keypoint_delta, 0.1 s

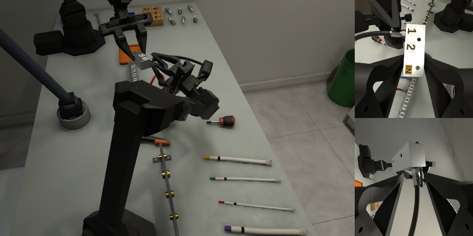R -63 435 586, -73 -39 56, 25 -92 -31, 35. L -113 439 608, 33 71 -62, -88 -1 -48, 30. Camera 672, 0 76 65, 100 0 0

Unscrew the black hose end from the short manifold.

R504470492498555503485547525 L500500500503500502496500498
